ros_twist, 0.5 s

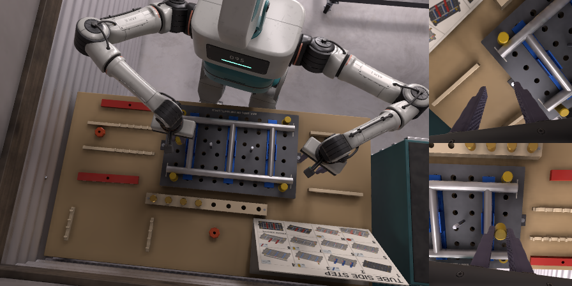R 414 -121 967, 1 0 -100, 10 -100 0, 24. L 360 340 950, 0 0 -100, -34 -94 0, 56. Base. Camera 659 95 2110, -23 -8 -97, -30 95 -1

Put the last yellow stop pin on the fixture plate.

right_twist: {linear: {x: -0.202, y: -0.066, z: -0.029}, angular: {x: 0.00, y: 0.01, z: 0.17}}
right_gripper: {position: 0.000}
left_twist: {linear: {x: 0.000, y: 0.000, z: 0.000}, angular: {x: 0.00, y: 0.00, z: 0.00}}
left_gripper: {position: 0.056}
cmd_vel: {linear: {x: 0.000, y: 0.000}, angular: {z: 0.000}}
